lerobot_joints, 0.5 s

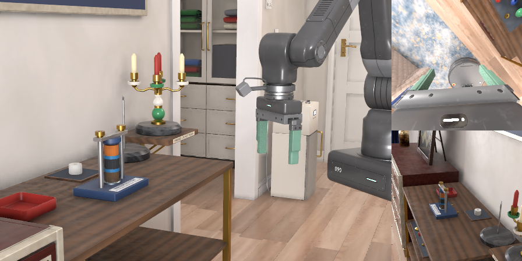R joints -22 36 95 0 50 22, 494 101 201, 0 0 -100, 0 -100 0, 110. Torso joints 438. Base. Camera 1216 1136 476, -44 -88 -18, -89 45 0
{"j1.pos": -22.2, "j2.pos": 35.7, "j3.pos": 94.8, "j4.pos": -0.3, "j5.pos": 49.9, "j6.pos": 22.4, "grip.pos": 100, "t1.pos": 438.1, "forward.pos": 0.0, "left.pos": 0.0, "turn_left.pos": 0.0}

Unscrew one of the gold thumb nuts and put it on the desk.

{"j1.pos": -22.2, "j2.pos": 35.8, "j3.pos": 94.6, "j4.pos": -0.3, "j5.pos": 50.0, "j6.pos": 22.3, "grip.pos": 100, "t1.pos": 438.1, "forward.pos": 53.0, "left.pos": 19.3, "turn_left.pos": -9.4}
